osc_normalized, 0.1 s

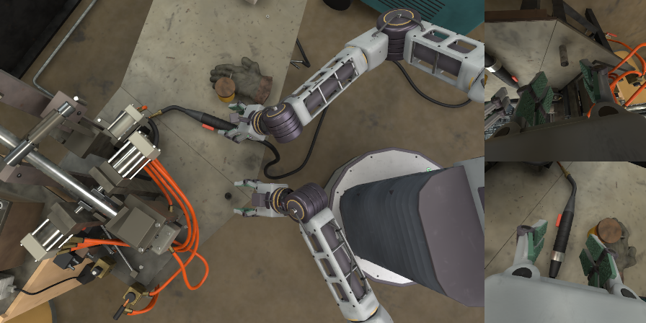R 622 -416 117, 49 -31 -81, -55 -84 -1, 70. L 632 -194 135, 57 -19 -80, 22 97 -7, 60. Camera 639 -174 1082, -2 -13 -99, -98 20 0

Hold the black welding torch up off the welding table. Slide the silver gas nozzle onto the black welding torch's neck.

[0.000, 0.000, 0.000, 0.000, 0.000, 0.000, -0.25, 0.036, -0.018, -0.020, 0.022, -0.035, -0.009, -0.08]
